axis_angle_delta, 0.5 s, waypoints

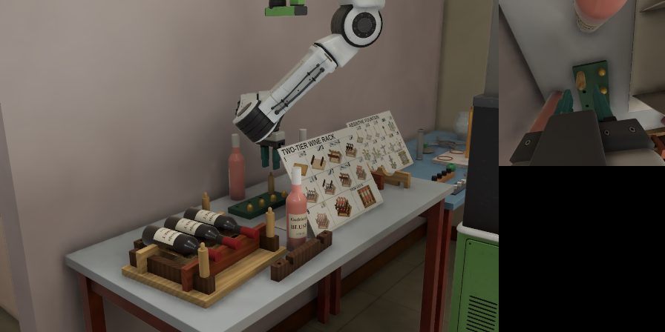R 709 -89 127, -1 0 -100, -100 1 1, 38. Base. Camera -404 1245 619, 65 -71 -27, -74 -67 -3

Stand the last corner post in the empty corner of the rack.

position: 0.2 -0.1 -5.3; rotation: 0.13 -0.99 0.09 0.8
base: 0.0 0.0 0.0
